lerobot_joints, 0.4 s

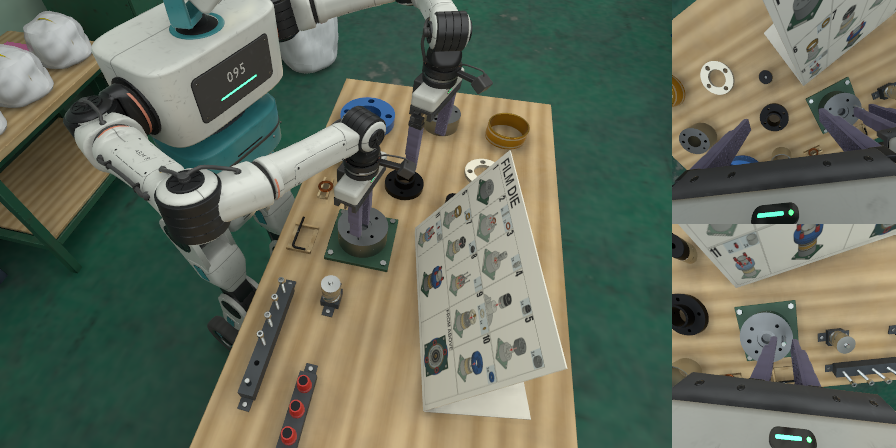R joints 98 13 -97 91 -83 85 -109, 442 -5 110, 0 -1 -100, 10 -100 1, 26. L joints 105 41 -92 94 -78 97 -126, 480 200 198, 0 0 -100, 0 -100 0, 128. Torso joints 391. Base. Camera 733 -473 824, -37 49 -79, 82 58 -3
{"right_j1.pos": 97.7, "right_j2.pos": 12.7, "right_j3.pos": -97.1, "right_j4.pos": 90.5, "right_j5.pos": -82.8, "right_j6.pos": 84.9, "right_j7.pos": -108.7, "right_grip.pos": 21, "left_j1.pos": 105.0, "left_j2.pos": 40.9, "left_j3.pos": -92.4, "left_j4.pos": 94.2, "left_j5.pos": -77.9, "left_j6.pos": 96.6, "left_j7.pos": -126.2, "left_grip.pos": 100, "t1.pos": 390.6, "forward.pos": 0.0, "left.pos": 0.0, "turn_left.pos": 0.0}

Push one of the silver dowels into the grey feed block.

{"right_j1.pos": 98.5, "right_j2.pos": 12.8, "right_j3.pos": -96.4, "right_j4.pos": 90.3, "right_j5.pos": -81.9, "right_j6.pos": 85.8, "right_j7.pos": -108.9, "right_grip.pos": 0, "left_j1.pos": 105.0, "left_j2.pos": 40.9, "left_j3.pos": -92.4, "left_j4.pos": 94.3, "left_j5.pos": -77.9, "left_j6.pos": 96.6, "left_j7.pos": -126.2, "left_grip.pos": 100, "t1.pos": 390.6, "forward.pos": 0.0, "left.pos": 0.0, "turn_left.pos": 0.0}
